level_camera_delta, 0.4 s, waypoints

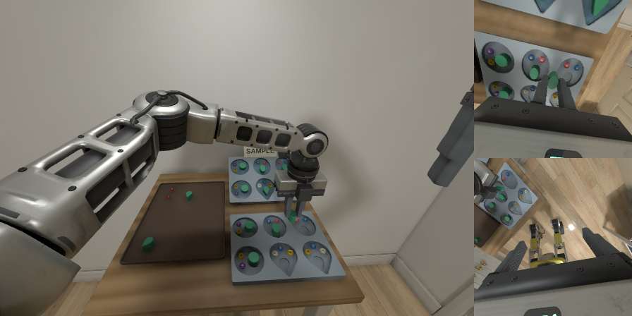R 258 97 120, 0 100 0, 90 0 -44, 110. L 150 360 347, 0 100 0, 100 0 4, 20. Base. Camera 431, 0 49 87, 100 0 0

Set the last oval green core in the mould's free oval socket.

R500500500 L541513493501500499495 B500500500
